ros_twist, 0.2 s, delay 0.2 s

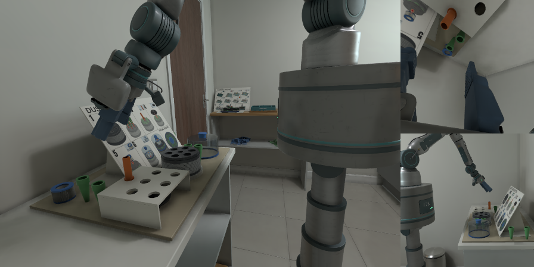R 374 583 1087, 45 37 -81, -64 77 -1, 90. Base. Camera -81 773 1177, 63 -74 -23, -77 -64 -6

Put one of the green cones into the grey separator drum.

twist: {linear: {x: 0.090, y: 0.035, z: -0.146}, angular: {x: -0.01, y: 0.00, z: 0.00}}
gripper: {position: 0.037}
cmd_vel: {linear: {x: 0.000, y: 0.000}, angular: {z: 0.00}}
